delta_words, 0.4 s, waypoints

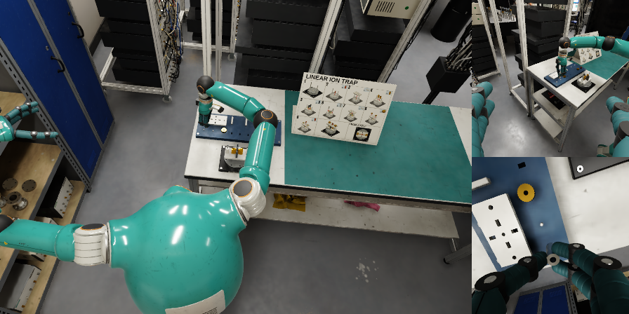R -74 1177 981, 0 100 0, -33 0 -94, 3, tips 0 -11 145, 12 10 146, -12 9 146. L -563 822 667, 71 34 61, 66 -2 -75, 126, tips 0 75 145, 12 -74 147, -12 -74 147. Base. Camera 1272, 4 83 56, 100 -5 0

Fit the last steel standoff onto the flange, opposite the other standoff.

R right 100 up 54 near 79 ccw 25 close 3t500508497i500493497m500492497 L right 0 B500500500
